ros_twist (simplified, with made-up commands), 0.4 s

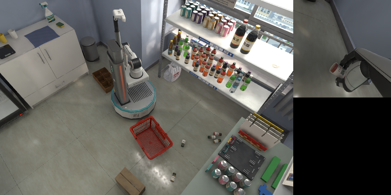R 151 527 97, 4 -13 -99, 49 87 -9, 36, tips 22 38 176, 33 95 177, 9 96 177, -14 60 80, -31 59 72. Base. Camera -620 -1476 2333, 29 51 -81, 88 -48 1

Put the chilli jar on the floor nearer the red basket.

twist: {linear: {x: -0.002, y: 0.001, z: 0.173}, angular: {x: 0.00, y: 0.00, z: 0.00}}
gripper: {position: 0.021}
thumb: {thumb_x: 0.000, thumb_y: 0.000, thumb_z: 0.000}
index: {index_x: 0.000, index_y: 0.000, index_z: 0.000}
middle: {middle_x: 0.000, middle_y: 0.000, middle_z: 0.000}
ring: {ring_x: 0.000, ring_y: 0.000, ring_z: 0.000}
little: {little_x: 0.000, little_y: 0.000, little_z: 0.000}
cmd_vel: {linear: {x: 0.000, y: 0.000}, angular: {z: 0.000}}
